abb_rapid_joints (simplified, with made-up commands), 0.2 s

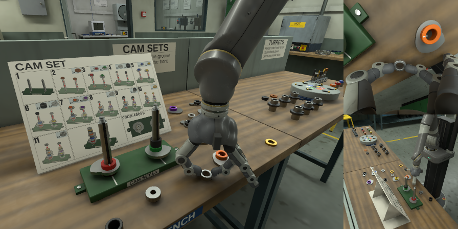R joints -26 25 1 130 -8 30 154, 417 179 12, -1 -1 -100, -70 -71 2, 23, tips 0 -27 158, 30 111 168, 0 20 160, -30 111 168. Torso joints 769. Camera 206 516 362, 65 -63 -43, -68 -73 3
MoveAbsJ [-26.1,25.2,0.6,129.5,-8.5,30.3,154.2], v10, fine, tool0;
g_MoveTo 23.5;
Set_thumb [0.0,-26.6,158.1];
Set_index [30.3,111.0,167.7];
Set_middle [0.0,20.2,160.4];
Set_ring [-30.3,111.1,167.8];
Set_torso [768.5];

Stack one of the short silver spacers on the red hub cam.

MoveAbsJ [-26.2,24.5,0.6,129.6,-8.6,31.1,154.0], v30, fine, tool0;
g_MoveTo 8.8;
Set_thumb [0.0,-21.5,156.1];
Set_index [30.3,102.9,172.6];
Set_middle [0.0,12.4,157.1];
Set_ring [-30.3,103.0,172.8];
